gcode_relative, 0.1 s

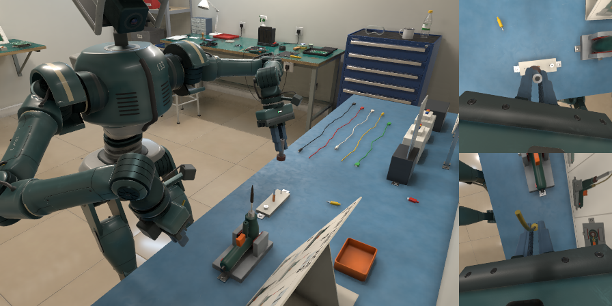R 508 -204 992, -5 41 -91, 99 13 1, 11. L 424 261 1001, 35 -6 -93, -19 -98 -1, 12. Base. Camera 954 -526 1477, -61 64 -47, 73 69 0

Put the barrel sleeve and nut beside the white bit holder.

T1 G91 G1 X0.0 Y0.0 Z0.0 A0.0 B0.0 C0.0 S0.0
T2 G91 G1 X-2.1 Y7.0 Z-15.7 A0.0 B0.0 C0.0 S0.0
